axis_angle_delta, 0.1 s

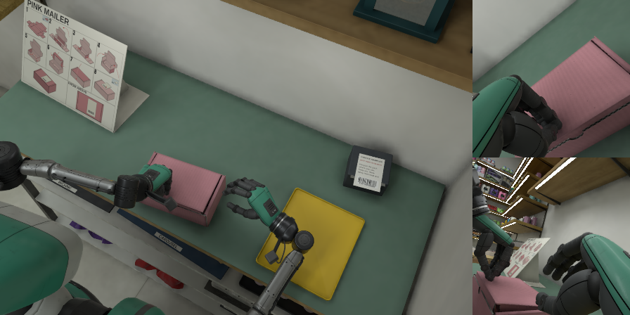R 508 -194 139, 5 88 -46, 41 41 81, 25, tips 15 27 124, 21 66 125, 4 67 125, -13 67 121, -28 69 109. L 473 -13 100, 6 0 -100, -100 -3 -6, 0, tips 12 -45 119, 19 -48 124, 5 -49 124, -12 -51 122, -27 -53 109. Base. Camera 2 -426 1208, 50 21 -84, 40 -91 1

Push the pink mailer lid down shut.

right position: 0.0 -0.1 0.2; rotation: 0.43 0.88 0.20 0.1; gripper: 2.4; thumb: 0.0 0.1 0.0; index: 0.0 -0.1 0.0; middle: 0.0 0.0 0.0; ring: 0.0 -0.1 0.0; little: 0.1 0.0 0.0
left position: 0.0 0.1 -0.9; rotation: -0.21 0.29 0.93 0.1; thumb: 0.7 -2.9 -1.7; index: 0.1 2.0 -1.1; middle: 0.0 1.0 -0.6; ring: 0.0 -0.1 0.0; little: 0.0 -0.1 0.0
base: 0.0 0.0 0.0
